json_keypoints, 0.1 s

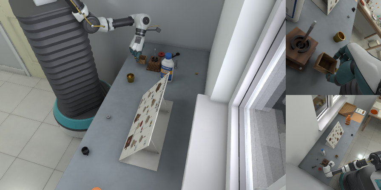R 349 -346 52, -3 8 -100, -76 -65 -3, 24, tips 14 19 124, 15 73 125, 6 45 62, -10 43 56, -22 42 51. Base. Camera -154 -1252 873, 33 57 -75, 85 -52 -2
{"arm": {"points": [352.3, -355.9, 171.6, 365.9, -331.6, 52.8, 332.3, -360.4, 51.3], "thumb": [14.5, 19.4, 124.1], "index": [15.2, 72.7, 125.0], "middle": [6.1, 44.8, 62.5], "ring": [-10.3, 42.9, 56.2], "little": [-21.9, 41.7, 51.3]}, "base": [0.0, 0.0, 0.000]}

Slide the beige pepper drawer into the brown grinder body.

{"arm": {"points": [353.2, -356.4, 171.5, 360.5, -337.3, 52.4, 338.5, -356.4, 51.5], "thumb": [16.5, 39.6, 119.9], "index": [17.6, 53.0, 120.2], "middle": [6.1, 44.3, 63.1], "ring": [-10.7, 42.5, 55.7], "little": [-21.1, 40.8, 52.1]}, "base": [-0.1, 0.0, 0.000]}
